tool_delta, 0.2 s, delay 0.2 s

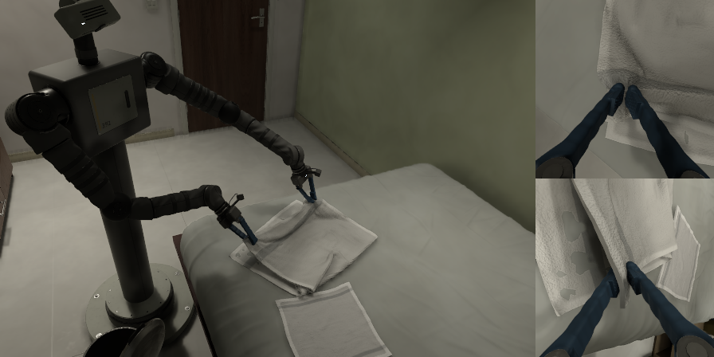R -14 1049 1067, 68 69 -25, 57 -71 -42, 2. L 251 1052 1355, 43 90 -4, -62 26 -74, 3. Camera 1717, 3 57 82, 100 -4 0

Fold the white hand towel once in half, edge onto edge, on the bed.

R506431480500499501498 L429510507494489501502
